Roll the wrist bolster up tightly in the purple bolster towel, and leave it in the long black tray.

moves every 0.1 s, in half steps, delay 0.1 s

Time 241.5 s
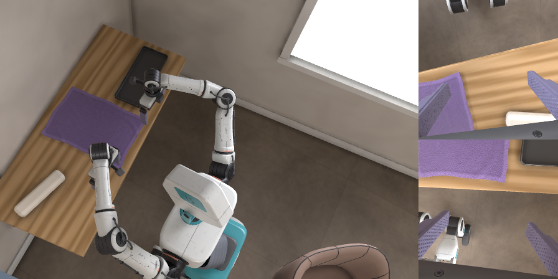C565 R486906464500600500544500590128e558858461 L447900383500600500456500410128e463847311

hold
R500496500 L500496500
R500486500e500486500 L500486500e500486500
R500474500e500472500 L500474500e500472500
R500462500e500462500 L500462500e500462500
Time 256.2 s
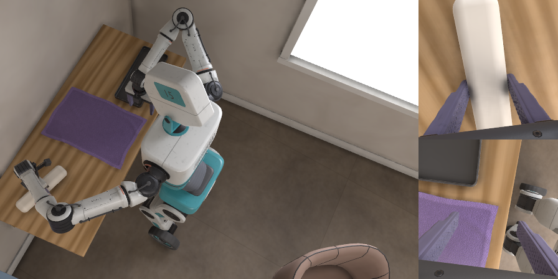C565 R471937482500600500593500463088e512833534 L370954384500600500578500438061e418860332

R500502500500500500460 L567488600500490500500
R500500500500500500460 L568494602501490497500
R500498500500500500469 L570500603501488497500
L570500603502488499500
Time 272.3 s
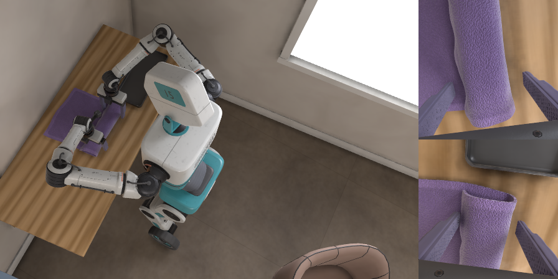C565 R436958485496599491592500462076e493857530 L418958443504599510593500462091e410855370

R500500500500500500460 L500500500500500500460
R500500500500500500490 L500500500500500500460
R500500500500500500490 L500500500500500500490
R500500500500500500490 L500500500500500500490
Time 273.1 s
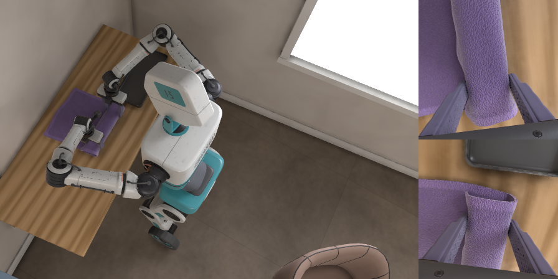C565 R436958485496599491592500462066e494857530 L418958443504599510592500462066e410855370

L500500500500500500490
L500500500500500500490
L500500500500500500490
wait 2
R500494500498500494500 L500494500498500494500
R502488499495500487500 L502488499495500487500
R506486498490500476500 L505484496490500476500
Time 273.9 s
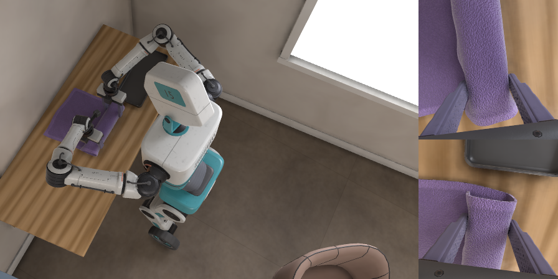C565 R436957485499599489592497462066e493857530 L418957443507599508592497462066e410855370

R509484496486500467500 L509484494486500465500
R512486497483500459500 L511488495483500459500
R514492497483500457500 L513492495483500459500
R515496494483498457500 L514496492483500457500
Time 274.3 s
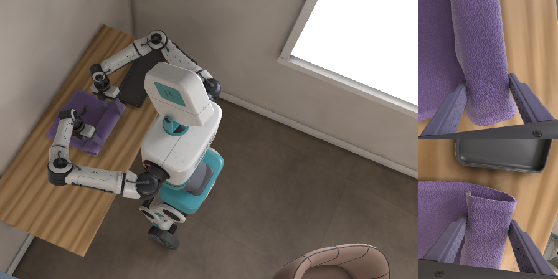C565 R438954484525594478588469463066e488862526 L420954442533595498588469464066e410861373

R516500496484498457500 L515500494483500457500
R514502497487500462500 L513502495484500461500
R512502497486500467500 L511502495486500467500
R508502499489500474500 L509502496489500474500
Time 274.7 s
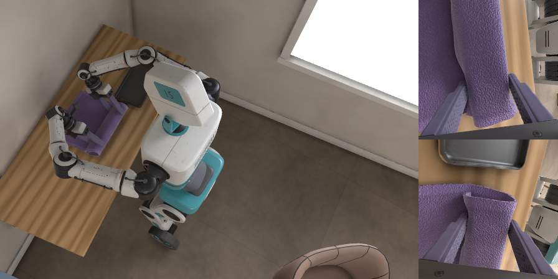C565 R441954483551579467574440469066e478875513 L423954441560579487574440469066e411872384

R506502498492500481500 L506502498492500481500
R504500498495500489500 L504500498495500489500
hold
hold
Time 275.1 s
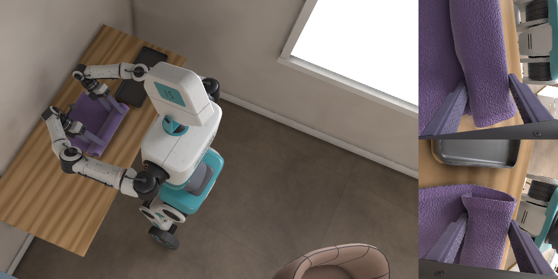C565 R442954482561570463565429473066e473885497 L425954440569570483565429473066e414879391

hold
R500500500500500500500
L500500500500500500514
L504496498
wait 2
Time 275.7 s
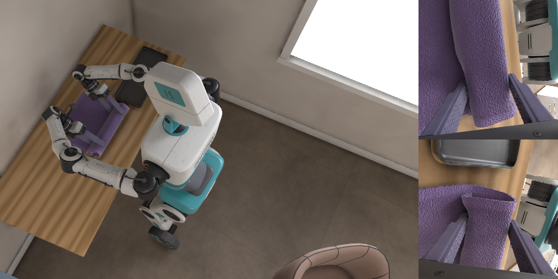C565 R442954482561570463565429473066e472885497 L425954440569571483566430473066e414879391

L500496500503500503500
L496494502505500511500
L492490501509500522500
R500498500 L490488502514500535500
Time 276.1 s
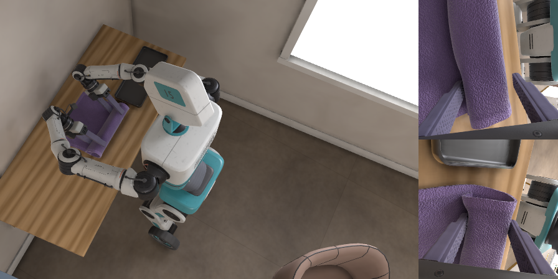C565 R442955482561570464565429473066e472885497 L425953440566573484568432472080e413876389

L489484500518500544500e485424432
L493484499520500550500e493418429
L501488497521500552500
L507492497520500550500
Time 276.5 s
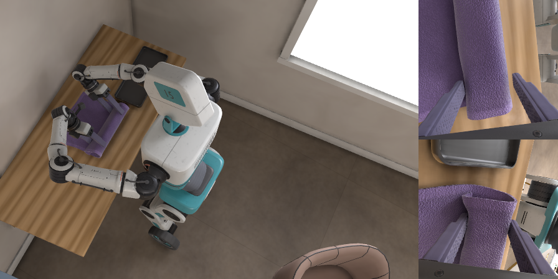C565 R442954482561570464565429473066e472885496 L423950440539592495585461465080e410861375

L509496496520500550500
L509500496520500548500
L509504496520502548500
L509508496519502551500
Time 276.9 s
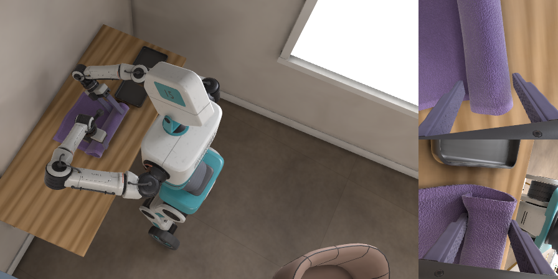C565 R442954482561570464565429473066e472885496 L424949439502599510593502462080e412848366

L508512499519500551500e495516524
L503514501520500550500e487552531
L497516503523500551500e488562550
L497514508522500549500e497568572
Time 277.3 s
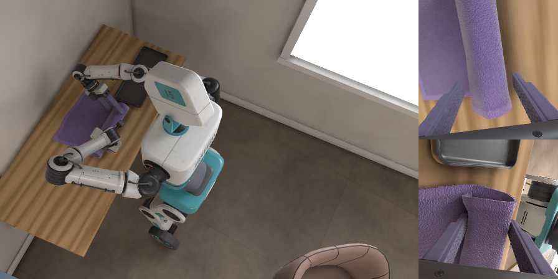C565 R442954482561570464565429473066e472885496 L425952438461588526582546465080e411853375

L497510510518500540500e502562568
L496508506513500527500
L497504503509500516500
hold
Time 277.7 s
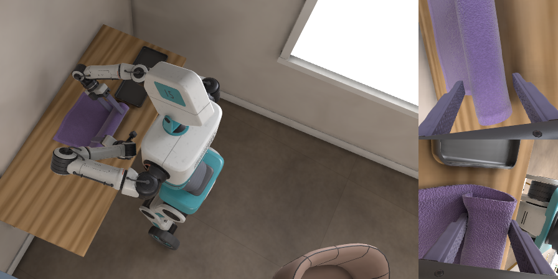C565 R442954483561570464565429473066e472885496 L425955440441573536567568472080e411863384

hold
hold
L498500501498500501460
L500500500498500501460
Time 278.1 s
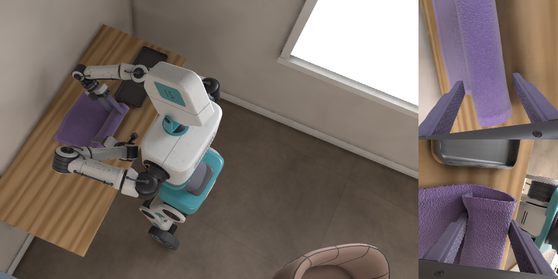C565 R442954482561570464565429473066e472885496 L425955440439570537565571473080e412864386

L500500500500500500460
L500500500500500500460
L500502500500500500460
L500502500500500500490
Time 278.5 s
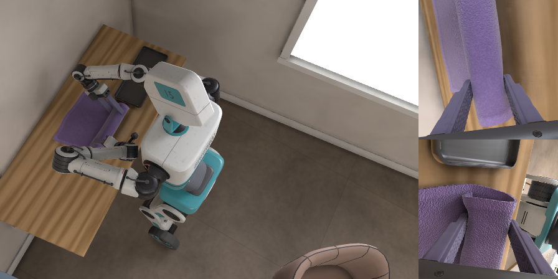C565 R442954482561570464565429473066e472885496 L425955440439570537565571473051e412864386

L500500500500500500490
L500500500500500500490
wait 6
R502496499500500500518
R504496498
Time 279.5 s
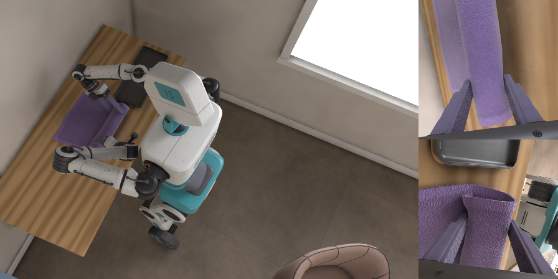C565 R442954482561570464565429472066e472885496 L425955440439570537565571473051e412865386

R504496498
R502498499498498501500 L499500498499500498500
R496496502501498508500 L499500498497500493500
R495494504504500516500 L500498500494500485500
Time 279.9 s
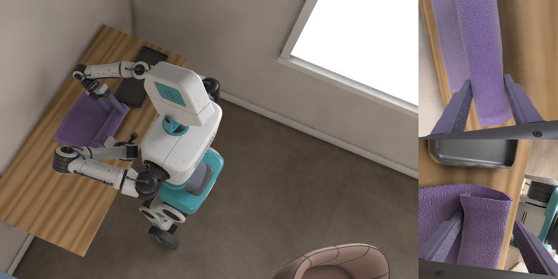C565 R443954482561571464566430472084e473884499 L425955440440571536566570473051e412864386

R494490507508500525500 L498498501490498476500
R493488505512500530500 L498498501488500470500
R494486502514500535500 L500498500486500465500
R498488501517500541500e553426567 L500498500483500459500e499466444
